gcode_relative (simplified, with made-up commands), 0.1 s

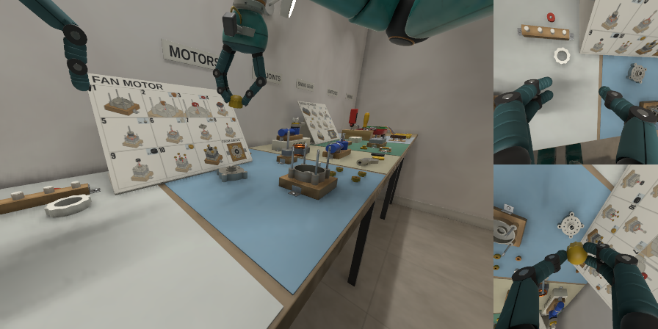R 486 -320 209, 31 -5 -95, 81 53 24, 23, tips 0 -21 145, 12 19 147, -12 21 147. L 496 -16 204, 31 -18 -93, -3 -98 18, 70, tips 0 44 145, 12 -43 147, -12 -43 147. Base. Head -42 16. Camera 168 -63 163, 71 -64 -27, -67 -74 0

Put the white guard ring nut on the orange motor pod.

T1 G91 G1 X0.0 Y0.0 Z0.0 A0.0 B0.0 C0.0 S8.4
T2 G91 G1 X7.2 Y0.2 Z-9.1 A0.8 B1.3 C0.0 S69.8
